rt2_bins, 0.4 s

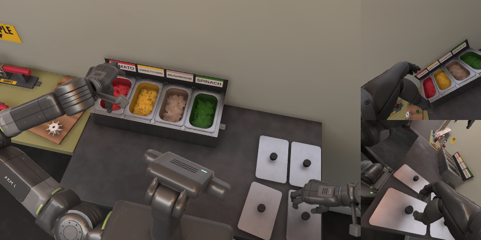R 310 -373 63, 1 3 -100, 17 99 3, 37, tips 15 21 124, 23 73 125, 7 73 125, -10 40 66, -21 40 59. L 432 247 314, 26 0 -97, -97 0 -26, 96, tips 15 12 123, 21 -106 124, 4 -106 125, -13 -107 122, -28 -104 102. Base. Camera -110 -67 1077, 53 12 -84, 22 -97 1

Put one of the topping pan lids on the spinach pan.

0 120 120 126 125 128 127 155 128 128 128 128 128 128 128 128 128 128 128 128 128 128 128 128 128 128 128 128 128 0 128 128 128 128 128 128 128 128 128 128 128 128 128 128 128 128 128 128
